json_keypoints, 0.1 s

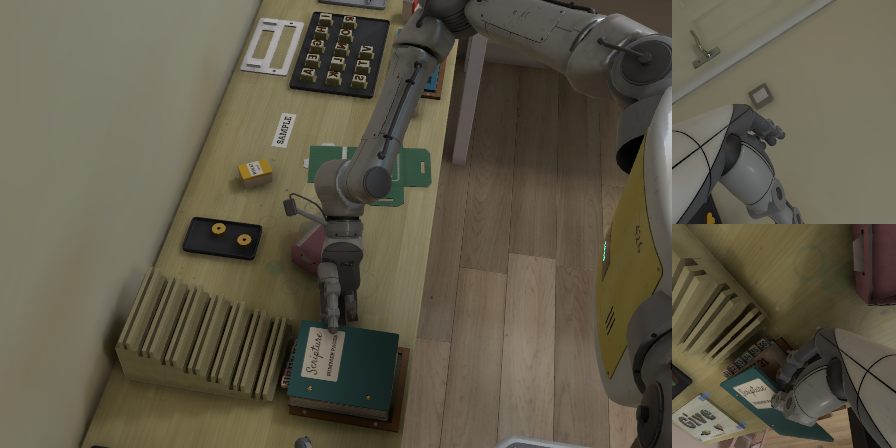R 480 -68 60, -20 97 -11, 4 -10 -99, 0, tips 17 43 133, 24 57 132, 4 56 131, -11 43 72. L 486 331 371, 79 -60 12, -61 -79 -2, 104, tips 9 10 133, 25 -112 135, 6 -113 135, -11 -113 131. Base. Camera 360 665 1176, 10 -64 -76, -98 -17 1
{"right": {"points": [503.5, -185.3, 72.7, 479.6, -67.3, 70.0, 480.4, -69.3, 50.1], "thumb": [17.4, 43.3, 133.2], "index": [24.5, 57.5, 132.4], "middle": [4.4, 56.3, 130.6], "ring": [-10.6, 43.4, 71.6]}, "left": {"points": [391.5, 403.6, 356.0, 448.6, 282.0, 369.8, 523.6, 380.4, 371.7], "thumb": [8.8, 9.9, 133.1], "index": [24.9, -112.5, 134.8], "middle": [6.5, -112.5, 135.3], "ring": [-11.4, -113.2, 131.3]}, "base": [0.0, 0.0, 0.000]}

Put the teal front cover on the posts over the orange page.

{"right": {"points": [501.7, -186.3, 70.9, 477.9, -68.3, 68.2, 478.7, -70.3, 48.3], "thumb": [24.3, 76.7, 115.2], "index": [21.3, 40.7, 123.8], "middle": [5.1, 42.9, 121.6]}, "left": {"points": [391.5, 403.4, 356.1, 448.5, 281.8, 369.9, 523.5, 380.1, 371.9]}, "base": [-0.2, 0.0, 0.000]}
